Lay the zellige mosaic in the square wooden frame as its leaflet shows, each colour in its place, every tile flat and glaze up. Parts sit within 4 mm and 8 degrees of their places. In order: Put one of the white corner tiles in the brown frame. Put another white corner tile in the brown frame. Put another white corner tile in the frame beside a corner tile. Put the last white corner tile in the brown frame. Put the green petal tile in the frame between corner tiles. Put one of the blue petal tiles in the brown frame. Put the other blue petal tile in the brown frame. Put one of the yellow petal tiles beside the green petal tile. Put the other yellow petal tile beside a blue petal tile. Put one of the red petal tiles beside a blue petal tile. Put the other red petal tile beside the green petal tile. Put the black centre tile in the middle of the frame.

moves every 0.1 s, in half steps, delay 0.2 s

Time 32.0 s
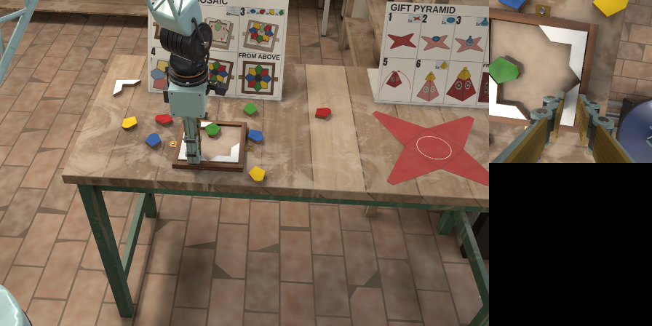C545 R473717477500600500495500400021e445526434

R500500500500500500510
R500500500500500500508
hold
hold
R500498500
R498478501
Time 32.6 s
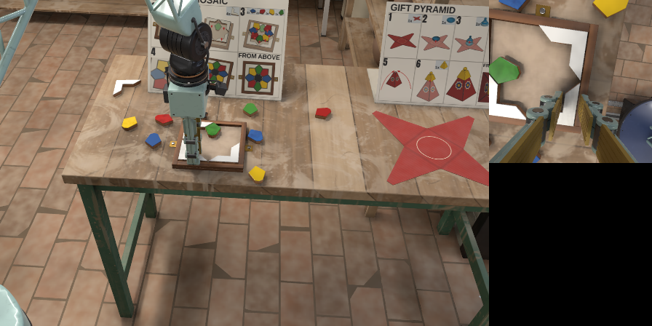C545 R473717477500600500495500400029e445526434

R494458508500500500511
R477454535500498500500
R459464566
R446480585497496500500
R441494588
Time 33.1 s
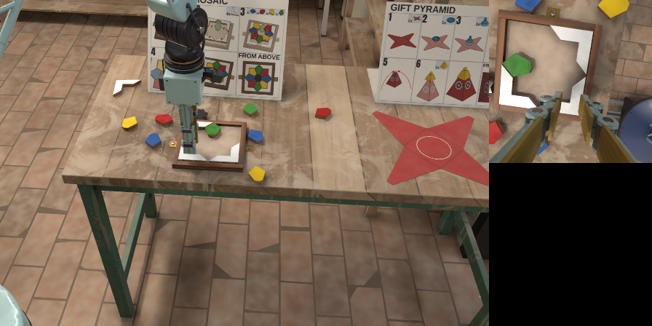C545 R469709482500600501496501400036e441522431

R441504591
R441502591501496502500
R441500591
R441504591504496502500
R441504591
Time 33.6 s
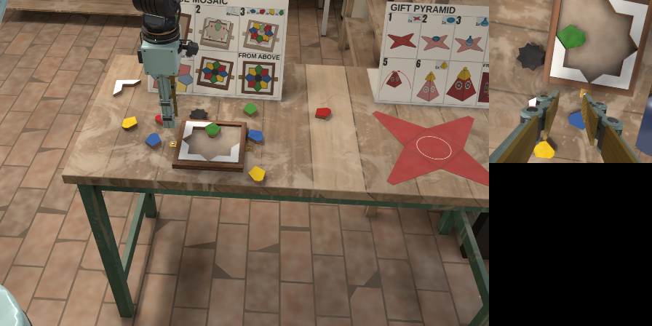C545 R453707506501600498499498400040e428526443

R441502588504498502500
R442502590504496502500
R442502590
R441504591504496502500
R442504590
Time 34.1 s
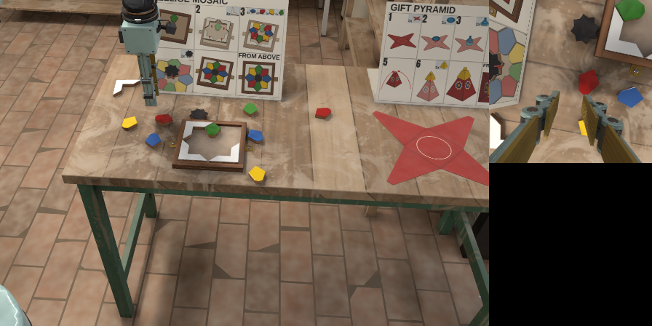C545 R437708530500600498501498400040e417534454

R442504590
R442504590504498502500
R447506583504496502500
R454510573
R467516554506498501500
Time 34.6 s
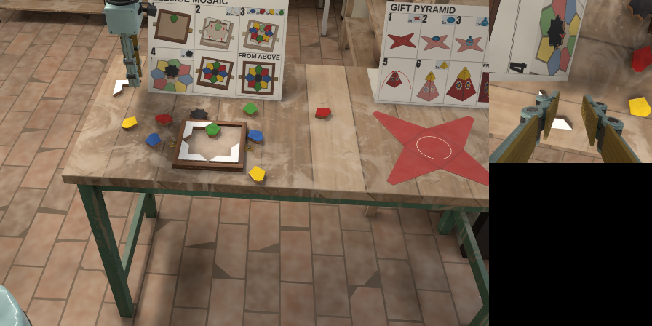C545 R421708554500600498504498400040e407546466

R477518538
R490512519
hold
R502500499
hold
